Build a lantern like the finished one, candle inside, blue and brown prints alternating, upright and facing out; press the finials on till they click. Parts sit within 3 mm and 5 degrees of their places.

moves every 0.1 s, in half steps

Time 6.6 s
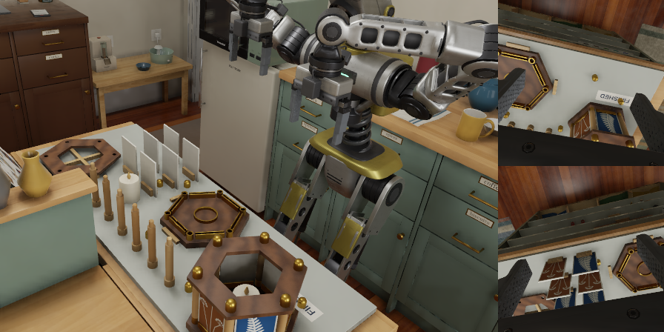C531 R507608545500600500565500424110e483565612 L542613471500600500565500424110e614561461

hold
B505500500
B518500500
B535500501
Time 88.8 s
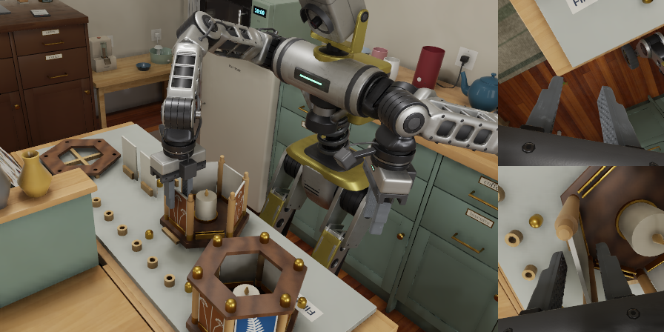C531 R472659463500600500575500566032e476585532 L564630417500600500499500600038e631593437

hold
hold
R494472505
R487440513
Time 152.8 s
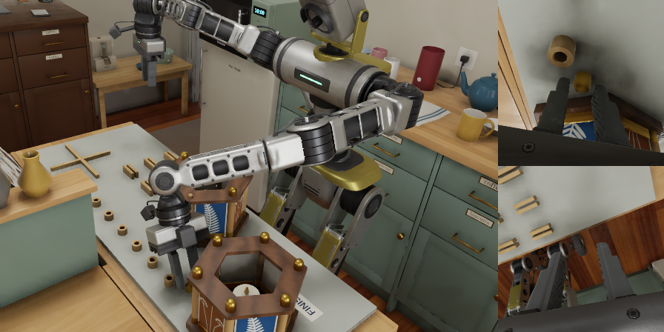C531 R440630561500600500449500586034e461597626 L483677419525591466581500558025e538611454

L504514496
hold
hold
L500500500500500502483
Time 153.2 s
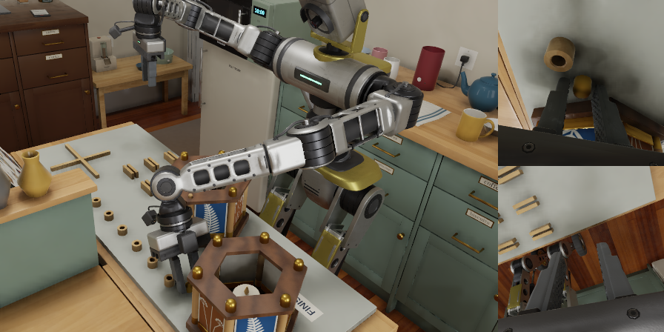C531 R440630561500600500449500586034e461597626 L484679419525591466581500558025e538612454

hold
L500500500500500500500
hold
hold
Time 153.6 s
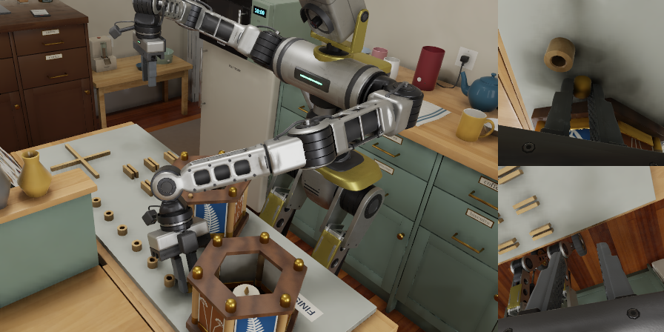C531 R440630561500600500449500586034e461597626 L484679419524591466581500558017e538612453

hold
L500478500
L500454500
L498430502500508500500
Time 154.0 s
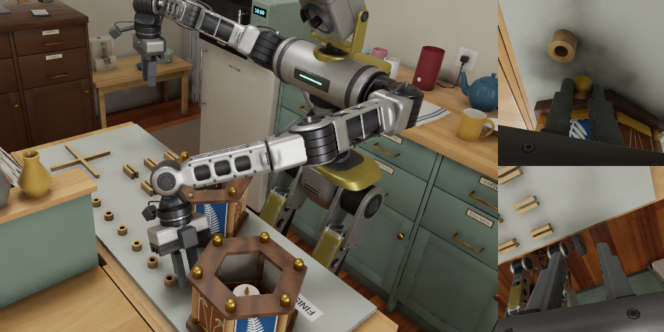C531 R440630561500600500449500586034e461597626 L484675419524591465581500558017e539609452

L499420510500516500500
L497414526500522500500
L496418543500522500500
L494428559500522500500e514442499
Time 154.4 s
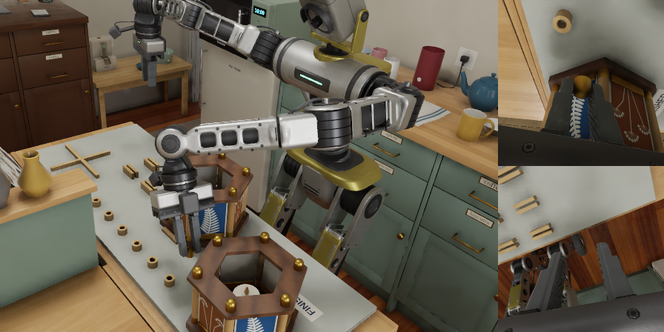C531 R440630561500600500449500586034e461597626 L483657424519591462589501546017e544597449

L493440569500522498500
L492448579500522498500
L492454583502520500500
L492456583502520500500
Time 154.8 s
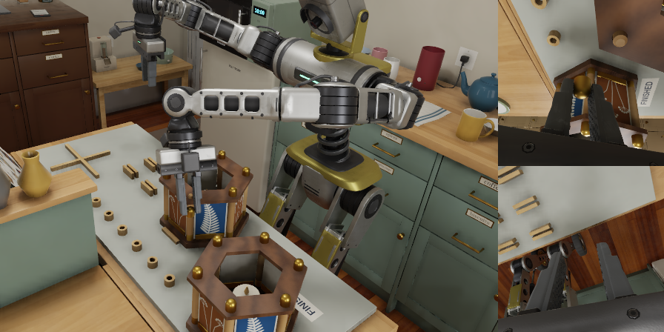C531 R440630561500600500449500586034e461597626 L481646440513591460595500531017e545588450

L492462579500520500500
L494488559500516500500
L497516532500512500500
L499520512
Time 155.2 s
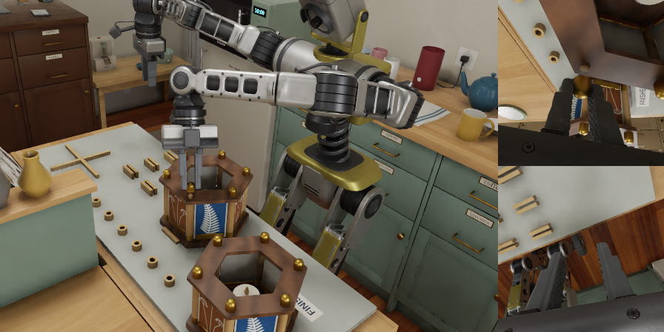C531 R440630561500600500449500586034e461597626 L480643453508590458598500519017e544585453

L498508504
hold
L500500500
hold
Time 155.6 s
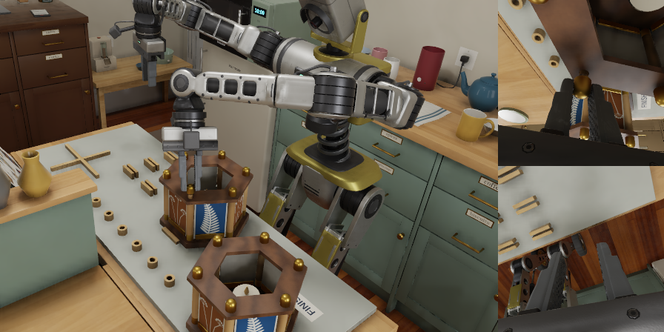C531 R440630561500600500449500586034e461597626 L480644453507591458598500519017e543585453

L502504498
L500508498
L500514498
L500516500
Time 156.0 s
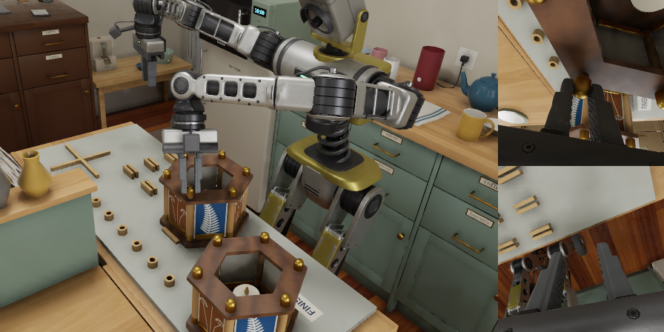C531 R440630561500600500449500586034e461597626 L480645453508591458598500519017e543586453

hold
L500504500
hold
hold
L500502498500500500517
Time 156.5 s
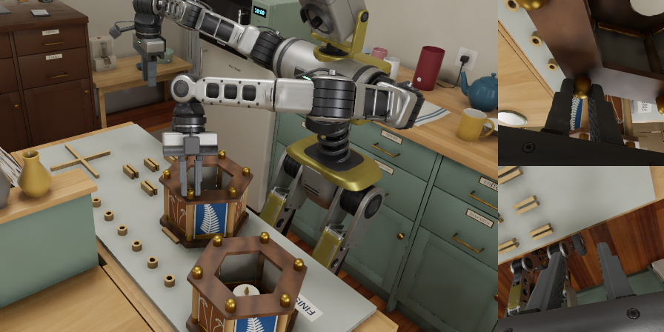C531 R440630561500600500449500586034e461597626 L480646453508591458598501519017e543586453

hold
hold
hold
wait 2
L497480512510500501493
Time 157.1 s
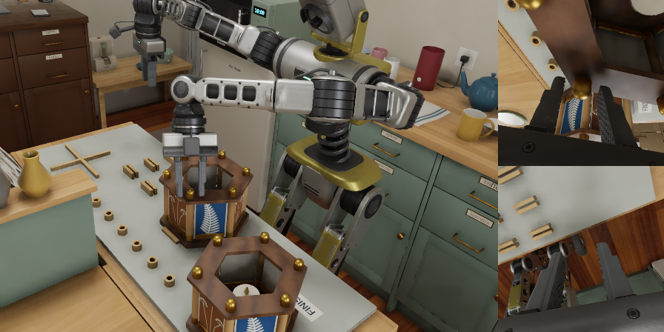C531 R440630561500600500449500586034e461597626 L480647453508591459598500519034e543587452

L493460527520500504482
L484444540531500505500
L475448549535500507492
L455480553535500507500
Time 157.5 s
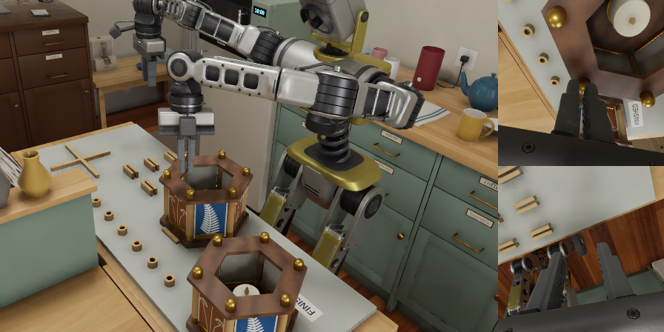C531 R440630561500600500449500586034e461597626 L475636462503598480598501519006e544584453

L443516554533500505494
L446532547528500503500
L459528536522500504500
L478524520515500505500
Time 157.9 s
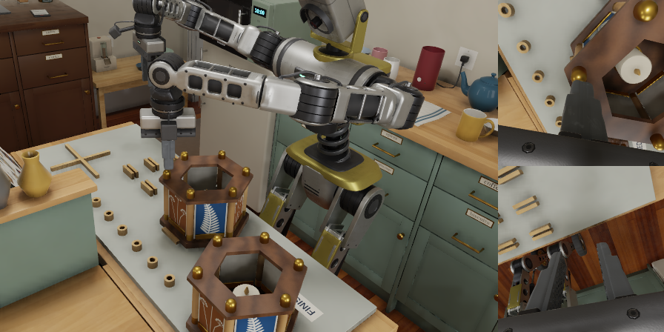C531 R440630561500600500449500586034e461597626 L465642471501600499598500519000e536591459

L493522507
L500520500
L500520500
L500528500
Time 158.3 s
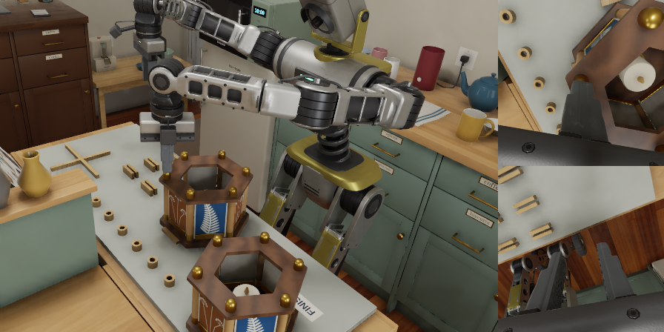C531 R440630561500600500449500586034e461597626 L465644471499600500598501519000e536593459

L500534500
L500534500
hold
hold
L500512500
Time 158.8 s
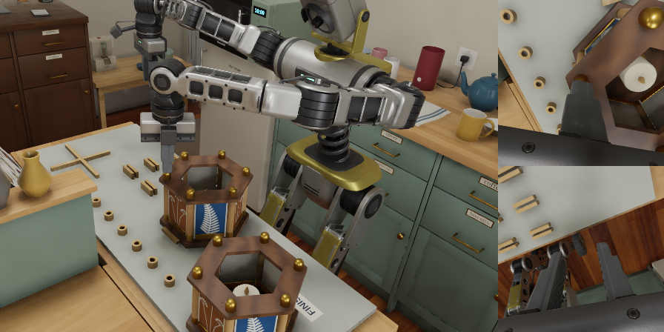C531 R440630561500600500449500586034e461597626 L465644471498600500598502519000e536593458

L501494506
L511482529
L522476558
L527486574
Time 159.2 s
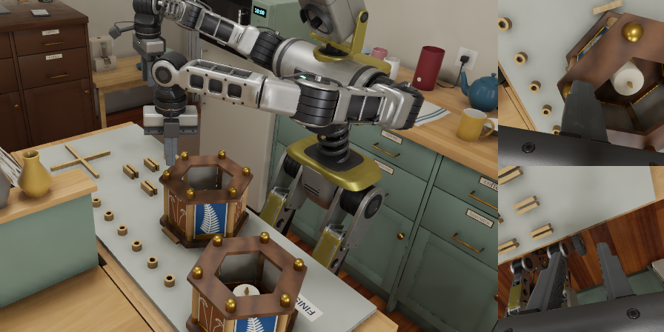C531 R440630561500600500449500586034e461598626 L467641477500600500598500519000e537591459

L526496578
L523504566
L519508550e499490506
L511514527
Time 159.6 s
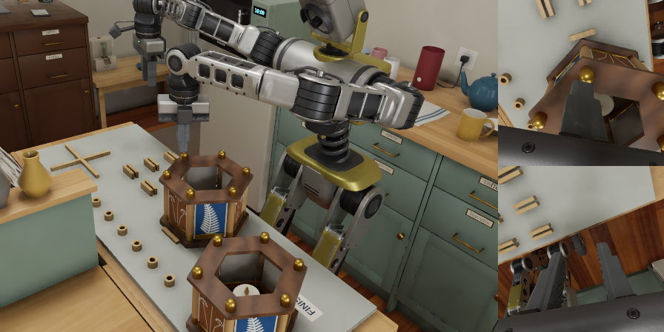C531 R440630561500600500449500586034e461597626 L472641491500600500598500519000e537589459

L503518510
L500522502
L500522500
L500528500
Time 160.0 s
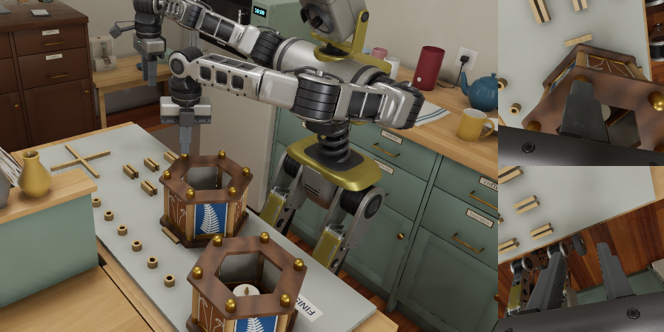C531 R440630561500600500449500586034e461597626 L472644492499600500598501519000e537589459

L500534498
L500536498
hold
L500534500500502496500
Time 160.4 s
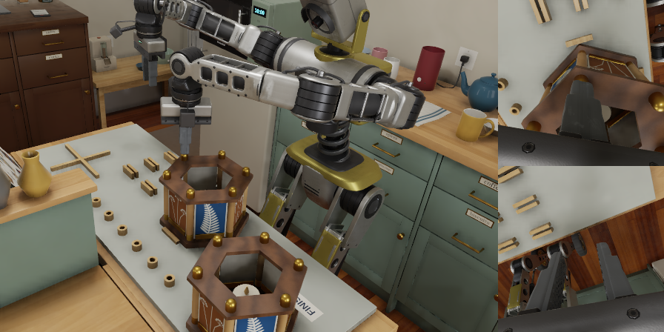C531 R440630561500600500449500586034e461597626 L472644492498600500598502519000e537589459

hold
L500530500
L500512500
L506494499
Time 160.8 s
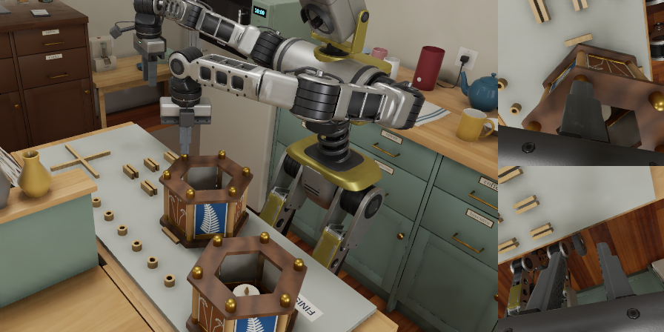C531 R440630561500600500449500586034e461598626 L472644492500600500598500519000e537589459

L531482505
L559478510
L580486514
L582496514
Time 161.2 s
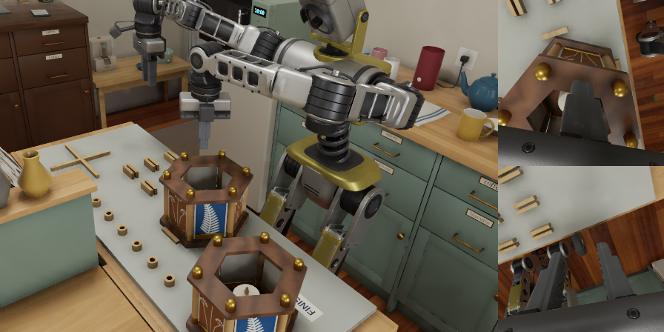C531 R440630561500600500449500586034e461598626 L485641495500600500598500518000e542586454

L569502511
L551508509
L529514505
L510520501
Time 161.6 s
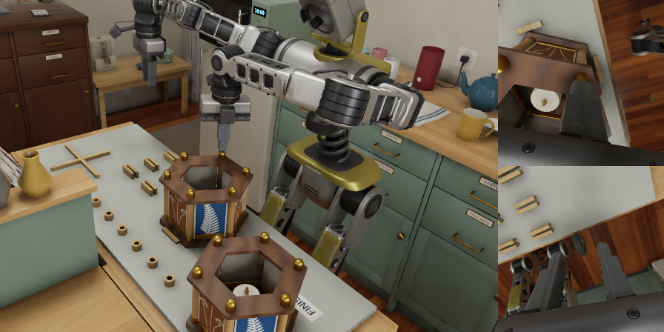C531 R440630561500600500449500586034e461597626 L494643497500600500598500518000e548586448

L500522500
L500522500
L500528500
L500534500
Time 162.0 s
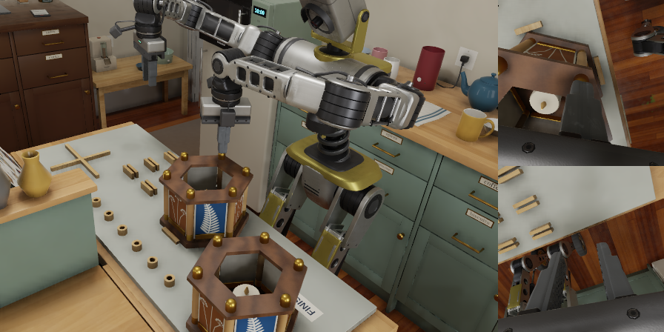C531 R440630561500600500449500586034e461597626 L494644497499600500598501519000e548586448

L500534500
hold
hold
L500512500
L504494496
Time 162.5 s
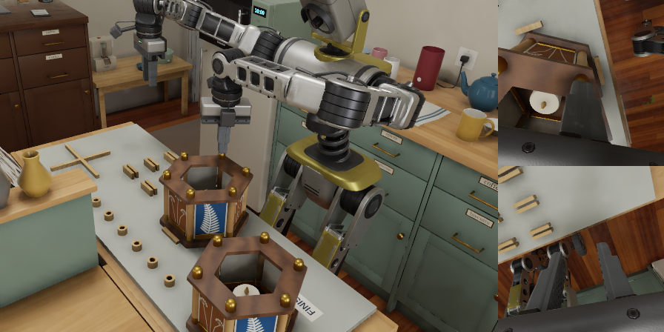C531 R440630561500600500449500586034e461598626 L494644497499600500598501518000e548587448

L520484476
L540478454
L552486441e564490456
L552496439
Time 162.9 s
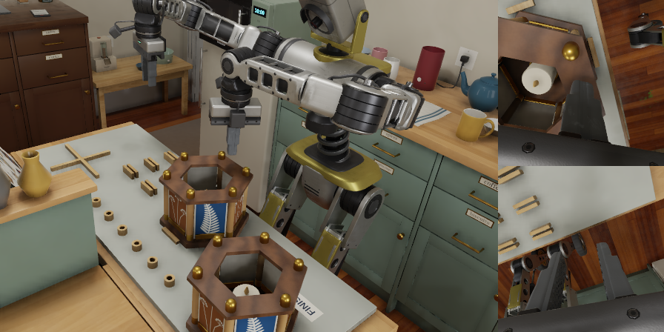C531 R440630561500600500449500586034e461597626 L501641488500600500598500518000e557585442

L545502447
L534508460
L520514478
L507520491
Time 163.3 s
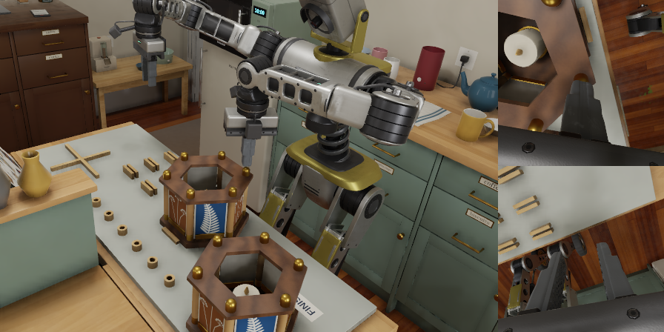C531 R440630561500600500449500586034e461597626 L509642480500600500598500518000e566587436

L500522500
L498522500
L500528500
L500534500
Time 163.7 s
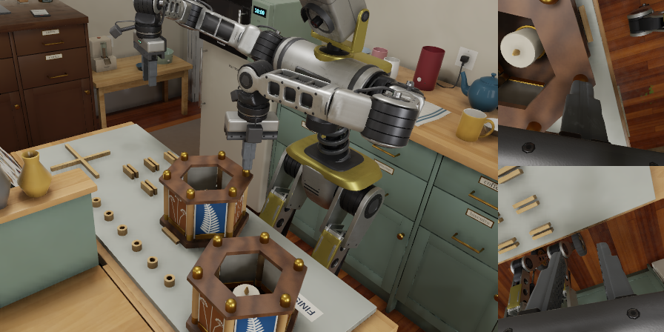C531 R440630561500600500449500586034e461597626 L509644480499600500598501518000e566588436

hold
hold
L500512500
L497494494
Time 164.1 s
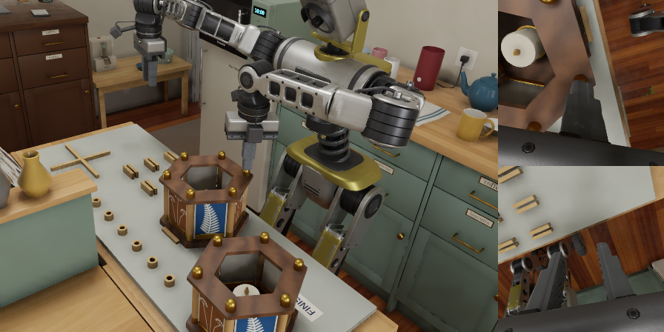C531 R440630561500600500449500586034e461597626 L509644480499600500598501518000e566588436

L489484471
L478478444
L475486426
L472496422
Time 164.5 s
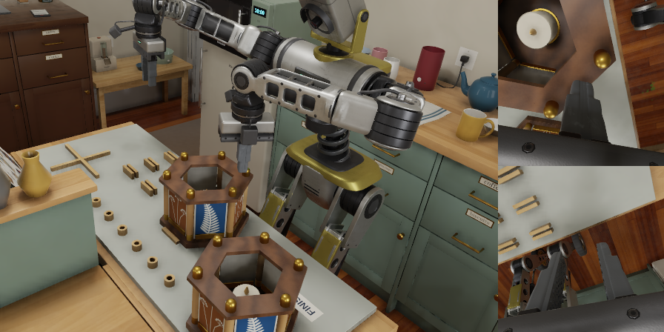C531 R440630561500600500449500586034e461597626 L506641470500600500598500518000e569588434

L475504432e508504495
L483508449
L489514473
L497520490
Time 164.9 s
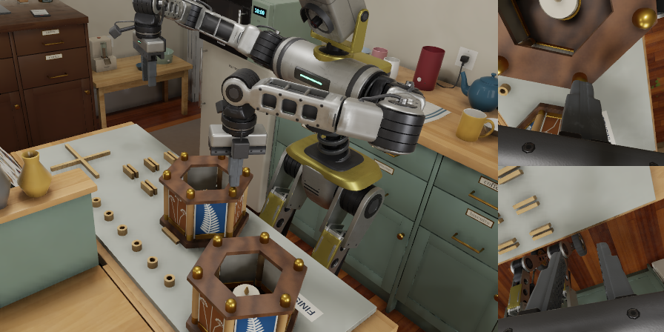C531 R440630561500600500449500586034e461597626 L502642458500600500598500518000e569590434

L498520500
L500520502
L500528502
L500534500
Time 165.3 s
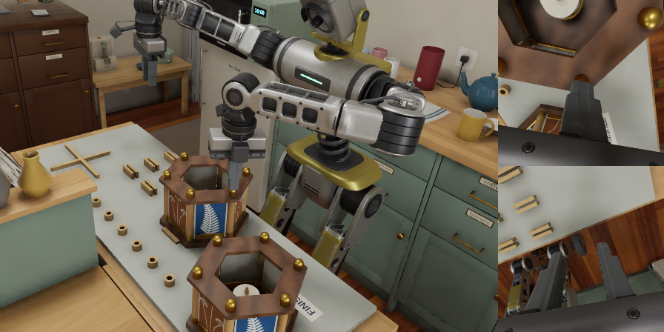C531 R440630561500600500449500586034e461597626 L502644458499600499598501518000e570591433

L500534500
hold
hold
L500514500
